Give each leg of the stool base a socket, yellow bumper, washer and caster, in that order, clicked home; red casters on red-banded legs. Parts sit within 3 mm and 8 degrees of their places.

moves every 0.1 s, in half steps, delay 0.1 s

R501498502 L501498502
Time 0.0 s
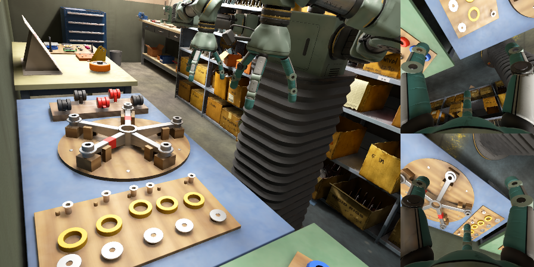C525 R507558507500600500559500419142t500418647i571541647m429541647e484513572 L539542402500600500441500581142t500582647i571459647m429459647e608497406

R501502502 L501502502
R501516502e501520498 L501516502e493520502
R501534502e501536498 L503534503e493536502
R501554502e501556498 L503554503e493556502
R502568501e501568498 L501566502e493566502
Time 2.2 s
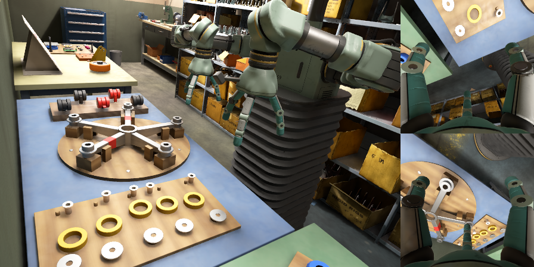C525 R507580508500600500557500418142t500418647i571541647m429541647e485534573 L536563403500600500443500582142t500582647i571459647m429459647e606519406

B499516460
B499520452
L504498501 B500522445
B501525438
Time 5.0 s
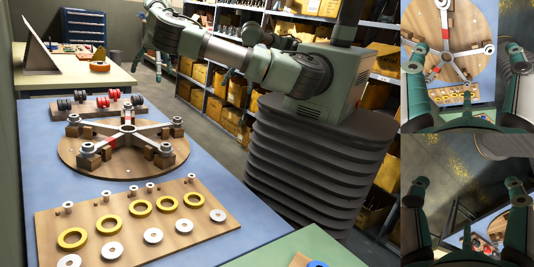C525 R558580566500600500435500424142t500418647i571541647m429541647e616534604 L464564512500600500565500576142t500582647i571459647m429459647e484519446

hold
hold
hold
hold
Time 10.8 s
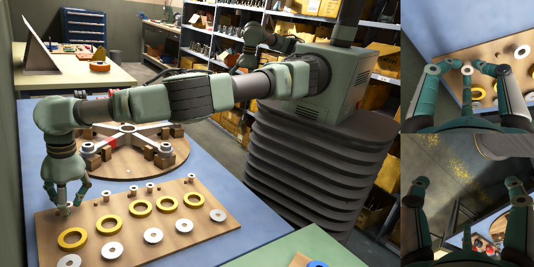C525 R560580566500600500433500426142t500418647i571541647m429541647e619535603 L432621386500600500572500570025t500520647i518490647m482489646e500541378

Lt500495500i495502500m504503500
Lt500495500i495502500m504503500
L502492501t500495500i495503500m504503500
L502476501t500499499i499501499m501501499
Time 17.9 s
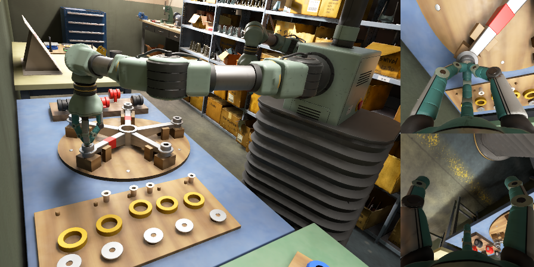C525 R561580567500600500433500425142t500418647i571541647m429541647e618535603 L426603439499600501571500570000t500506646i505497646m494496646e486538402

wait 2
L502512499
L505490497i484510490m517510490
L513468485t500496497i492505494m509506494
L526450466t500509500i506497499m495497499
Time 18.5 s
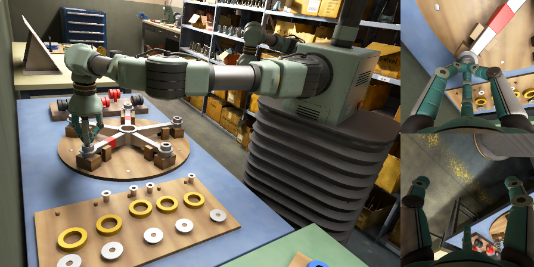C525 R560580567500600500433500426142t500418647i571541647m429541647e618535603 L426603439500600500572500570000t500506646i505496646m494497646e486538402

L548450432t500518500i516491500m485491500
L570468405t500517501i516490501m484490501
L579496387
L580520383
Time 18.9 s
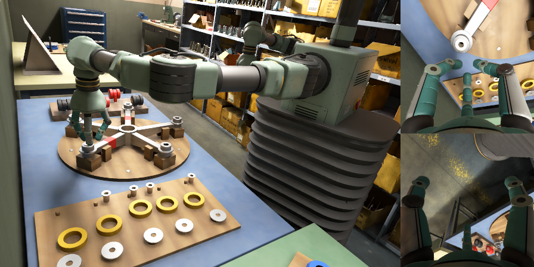C525 R560580567500600500433500426142t500418647i571541647m429541647e618534603 L433597428500600500572500570028t500523646i519489646m481489646e491535391

L578540385
L574550390i501500500
L566556404
L555554422
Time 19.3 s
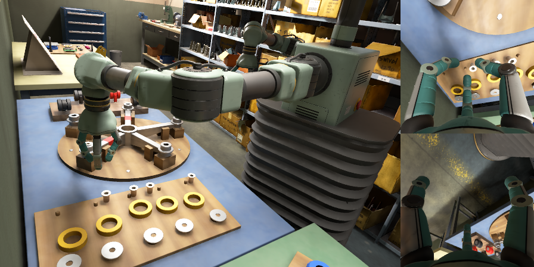C525 R560580566500600500433500425142t500418647i571541647m429541647e618535603 L445603409500600500572500570035t500526647i522487646m477487646e504537373

L540548447
L526536468
L513524485
L506514493
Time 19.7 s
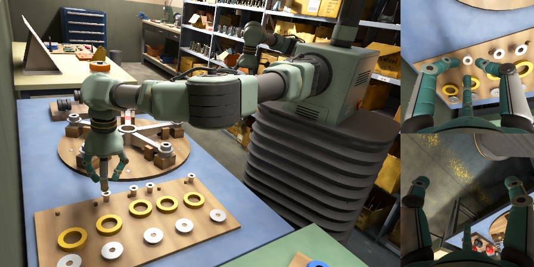C525 R560580566500600500433500426142t500418647i571541647m429541647e619535603 L451611400500600500572500570036t500526647i522487646m477487646e511537366

L504506499
hold
hold
hold
hold
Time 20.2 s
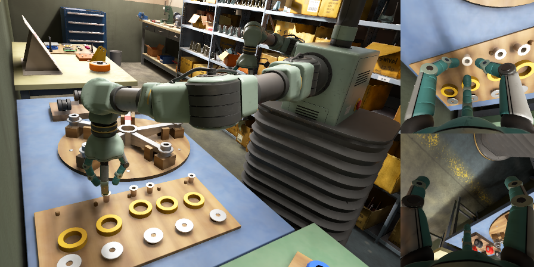C525 R560580566500600500433500426142t500418647i571541647m429541647e618535603 L452613400500600500572500570036t500526647i522487646m477487646e511537365

hold
L502508501
L501522502
L501534502
L502538501t500496500i497502500m503502500
L502532501t500495500i496502500m504502500
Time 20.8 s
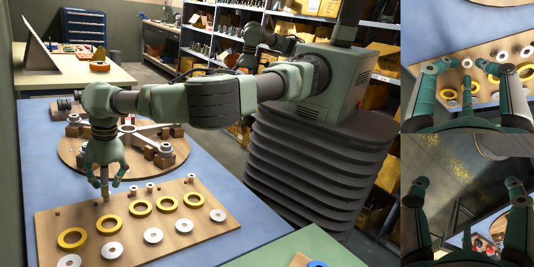C525 R560580567500600500433500426142t500418647i571541647m429541647e618535603 L452616400500600500572500570036t500526647i522487646m477487646e511537366

L502526499t500495500i496502500m504502500
Lt500495500i496502500m504502500
L502506501t500495500i496502500m504502500
Lt500495500i496502500m504502500
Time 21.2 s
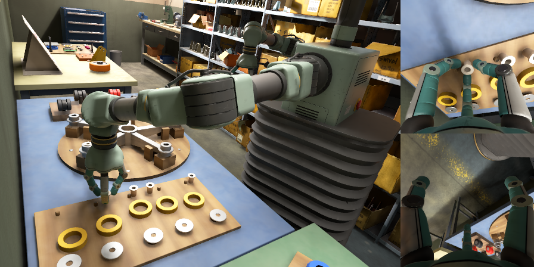C525 R560580566500600500433500426142t500418647i571541647m429541647e618535603 L451621400500600500572500570026t500520647i518489646m481489646e509538367

Lt500495500i496502500m504503500
Lt500495500i496503500m504503500
L502494499t500495500i496503500m504503500
L504478501t500495500i499500500m501500500
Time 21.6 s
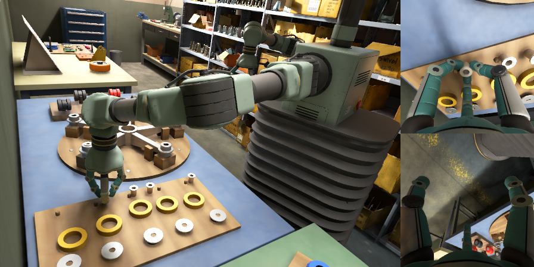C525 R560580566500600500433500425142t500418647i571541647m429541647e618535603 L451622400500600500572500570016t500514647i514491647m485491647e509538367

L505460504t500496498i494503497m506503497
L516442523t500492495i487507493m513507493
L531432544t500489493i483511489m518511489
L547428569m516510490
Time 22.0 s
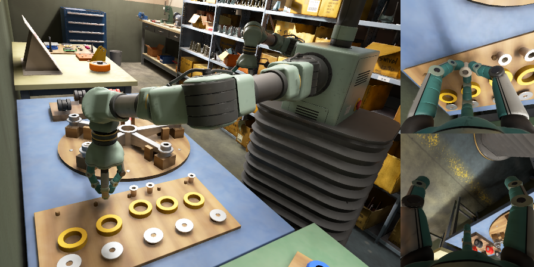C525 R560580566500600500433500426142t500418647i571541647m429541647e618535603 L452617401500600500572500570011t500511646i513492647m487492647e510537366

L557432585i484509490m516508490
L564438597i484508491
L569444602
L570448607i484507491
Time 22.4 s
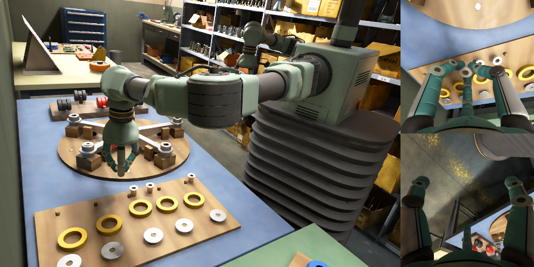C525 R560580567500600500433500426142t500418647i571541647m429541647e618535603 L460607413500600500572500570009t500510646i512494646m487493646e511536366

L572452607
L572456607
L573462610
L571470609
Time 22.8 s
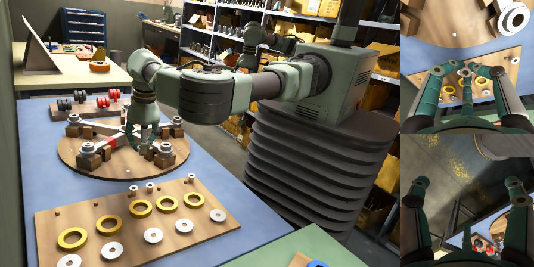C525 R560580567500600500433500426142t500418647i571541647m429541647e618535603 L471599431500600500572500570009t500510646i512493646m487493646e507536370

L570480605
L560494589
L548510567
L530518542
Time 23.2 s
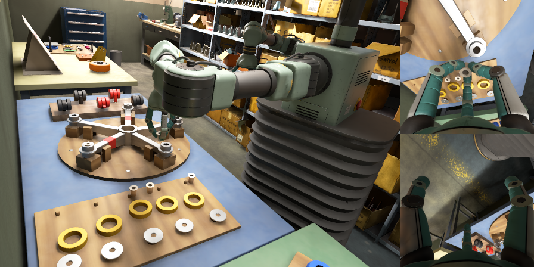C525 R560580567500600500433500426142t500418647i571541647m429541647e618535603 L482595448500600500572500570009t500510646i512493646m487493646e499537379

L516520519
L507512506
hold
L502500501
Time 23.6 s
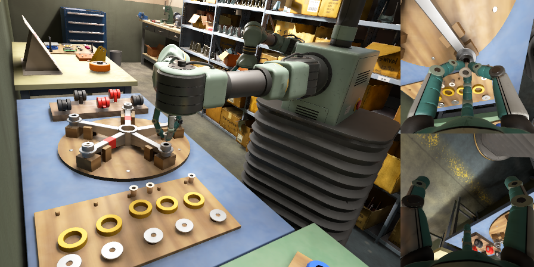C525 R560580567500600500433500426142t500418647i571541647m429541647e618534603 L485599453500600500572500570009t500510646i512493646m487493646e496538383

hold
hold
Li483507491m517506491e494484507
hold
hold
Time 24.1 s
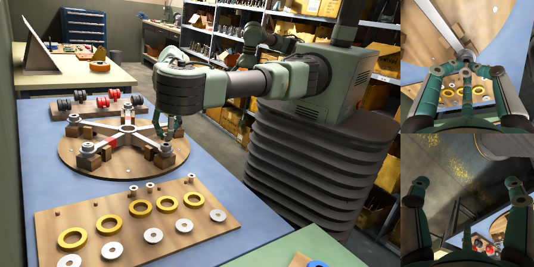C525 R560580567500600500433500426142t500418647i571541647m429541647e618534603 L485599453500600500572500570009t500510646i512493646m488493646e496538383

L502498499
L502502499
L502506501
L502510501
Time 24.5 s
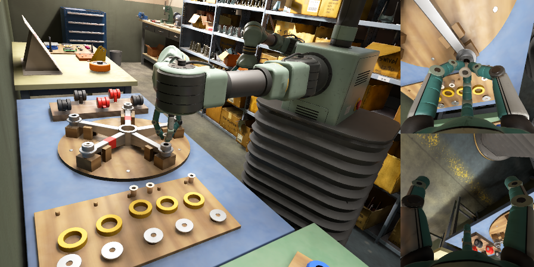C525 R560580567500600500433500426142t500418647i571541647m429541647e618534603 L485599453500600500572500570010t500510645i512493646m488493646e496538383

L502512501
L502512501
L502512501t500491495i482507490
L502512501
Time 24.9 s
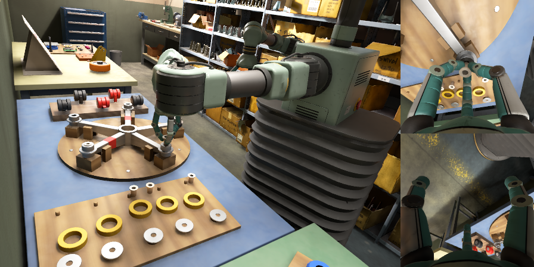C525 R560580567500600500433500426142t500418647i571541647m429541647e618534603 L485602453500600500572500570010t500510645i512493646m488493646e496539383

L504512499
L504512499
L504512499
L502496501
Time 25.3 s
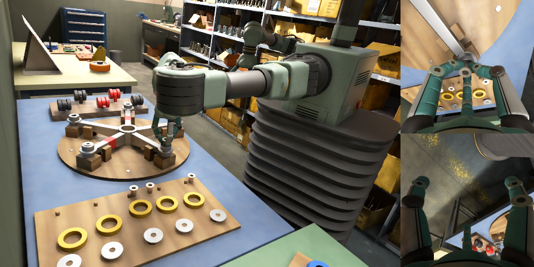C525 R560580567500600500433500426142t500418647i571541647m429541647e618534603 L485604453500600501572500570009t500510645i512493646m488493646e496539383

hold
L502496501
hold
hold
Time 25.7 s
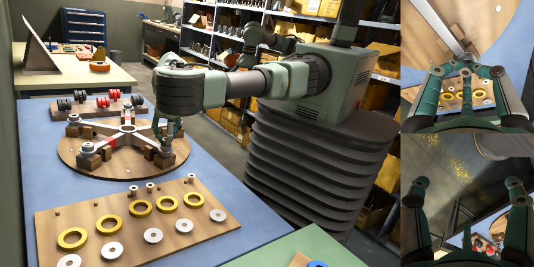C525 R560580567500600500433500426142t500418647i571541647m429541647e618535603 L485604453500600500572500570009t500510645i512493646m488493646e496539384

hold
L504496499
L502494499t500494497i486505493m513505493
Lt500498499i495502498m504502498
Lt500501500i501500500m499500500
Lt500502500i502499500m498499500
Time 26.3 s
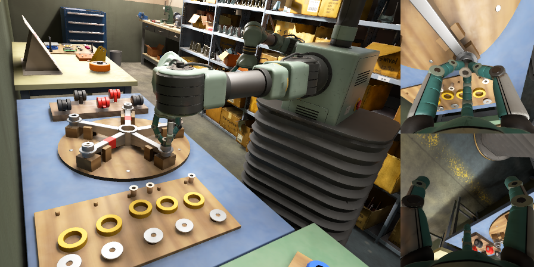C525 R560580567500600500433500426142t500418647i571541647m429541647e618534603 L485603453500600500572500570011t500511646i513493646m487492646e496539383

Lt500503500i503498500m498498500
Lt500504500i503498500m497498500
Lt500509500i506496500m494496500
Lt500508501i504498500m496498500
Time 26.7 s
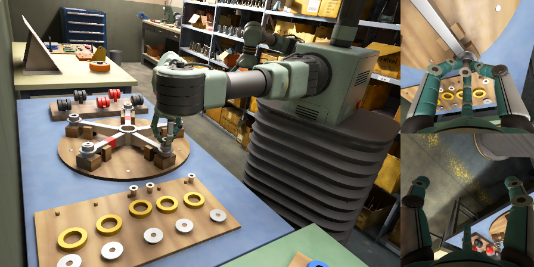C525 R560580566500600500433500426142t500418647i571541647m429541647e618534603 L485603453500600500572500570019t500515646i516491647m484491646e496539383

Lt500506501i503498500
hold
L504496501t500496500i496502500m503502500
L502492499t500495500m504502500
L501486498t500495500i496503500m504502500
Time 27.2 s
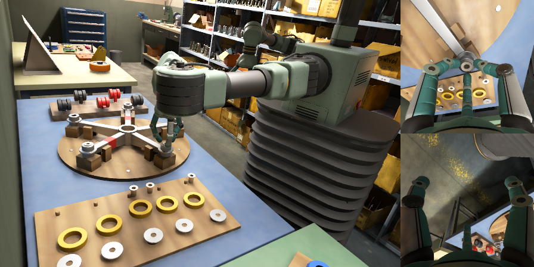C525 R560580567500600500433500426142t500418647i571541647m429541647e618534603 L485603453500600500572500570027t500521647i519489647m481489646e496539383

Lt500495500i496503500m504502500
L501490498t500495500i496503500m504502500
Lt500495500i495502500m504502500
Lt500495500i495502500m504503500
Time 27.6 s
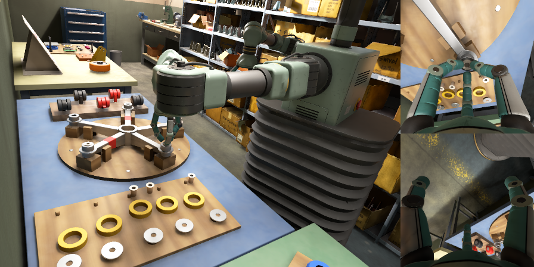C525 R560580567500600500433500426142t500418647i571541647m429541647e618534603 L485602453500600500572500570015t500514647i514492647m486492647e496539383

L502498501t500495500i495503500m504503500
L504502501t500495500i495503500m504503500
L504508501t500495500i495503500m505502500
L504514499t500496500i495503500m505502500
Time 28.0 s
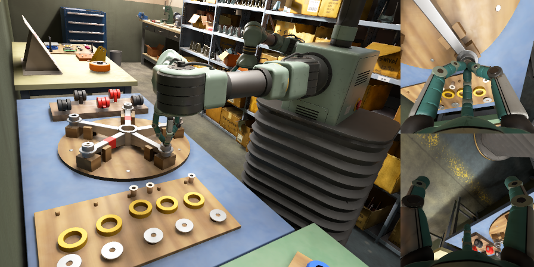C525 R560580567500600500433500426142t500418647i571541647m429541647e618534603 L485602453500600500572500570003t500508647i509495647m490495647e496539383

L502516499m505503500
L502524499t500495498i494504497m506503497
L502532499t500489494i487508492m512507492
L504536499t500485491i482511487m518510488
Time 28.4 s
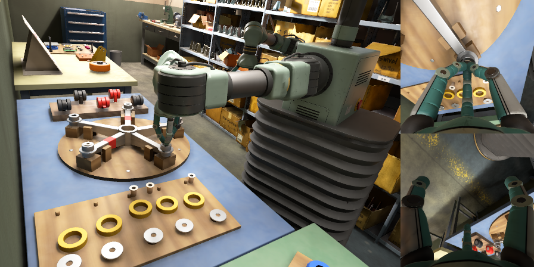C525 R560580567500600500433500426142t500418647i571541647m429541647e618534603 L485602453499600501572500570000t500507648i507496648m492496648e496539383

Lt500485491i482512487m518510488
Lt500487493i484511489m516510490
L503534497t500487493i483512489m517511489
hold
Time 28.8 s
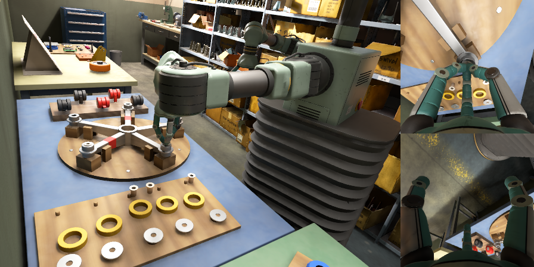C525 R561580567500600500433500425142t500418647i571541647m429541647e618535603 L485603453498600501571500570000t500504646i505495646m493495646e496539383

hold
L504514495
L502494492
L498474479497500497500t500499498i494505495m506504495
L493458459499496498500t500522501i516493500m485492500
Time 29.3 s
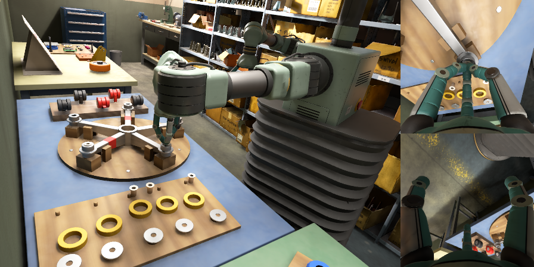C525 R560580567500600500433500426142t500418647i571541647m429541647e618535603 L485603453499600501572500570000t500505646i505495646m494496646e496539383

L482454424500488500500t500535500i531484500m471483500
L475464395500480500500i531483501m470483501
L466484376500474500500t500520499
L462498369500474500500
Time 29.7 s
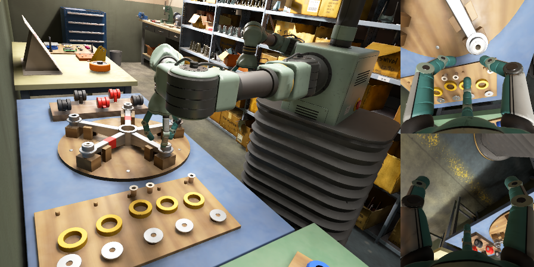C525 R560580566500600500433500426142t500418647i571541647m429541647e618534603 L481597441500600500567500575058t500538647i532482647m468482647e502537376

L458510368500474500500m497498500
L458518366499474502500
L460522366499472502500e561492451
L462526367499472502500e555498459
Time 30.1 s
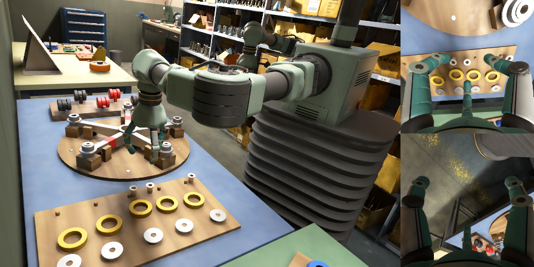C525 R560580566500600500433500425142t500418647i571541647m429541647e618535603 L474599419500600500555499584070t500543646i538479647m463479646e514534363

L462530369500472500500e543498471
L461534371500472500500e536498477
L461540371498474499500e526504482
L462544375498474501500e515508490
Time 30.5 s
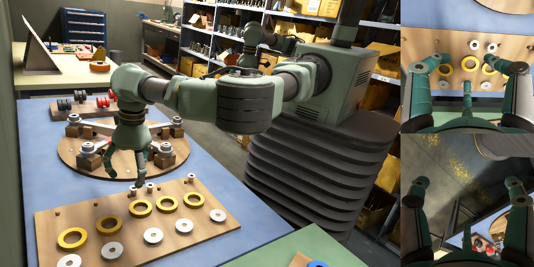C525 R560580566500600500433500426142t500418647i571541647m429541647e618535603 L467604398501600501541499591070t500543646i538478647m463479647e523533357

L468544391498480501500e507506496
L475544412
L484536439
L489528464
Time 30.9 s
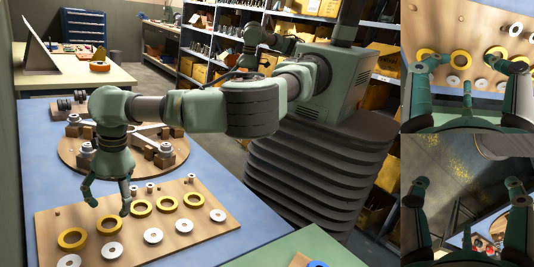C525 R560580566500600500433500426142t500418647i571541647m429541647e618535603 L462612380500600500531500595070t500543646i538478647m463479647e525534356

L495518482
L500512492
hold
hold
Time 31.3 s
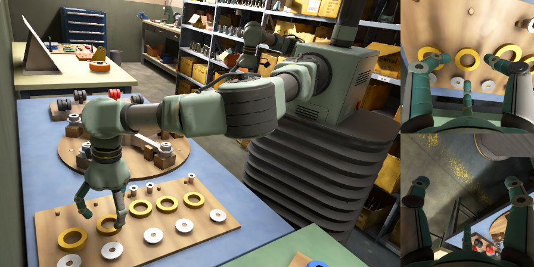C525 R560580567500600500433500426142t500418647i571541647m429541647e618535603 L460616377500600500531500595070t500543646i538478647m463479647e524535356

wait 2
L502506501
L504518501
L504528501
L504532501t500496500i496502500m504502500
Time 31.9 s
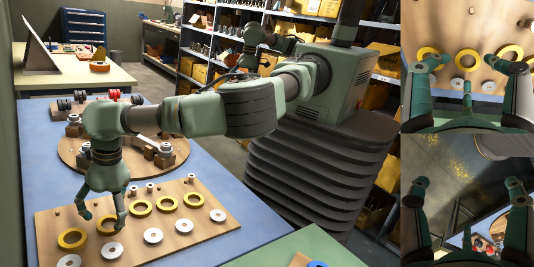C525 R560580567500600500433500426142t500418647i571541647m429541647e618535603 L460617377500600500531500595070t500543646i538478647m463479647e524535356

L501528502t500495500
L502522501i495502500m504502500
L502512501t500495500i495502500m504502500
Lt500495500i495503500m504502500
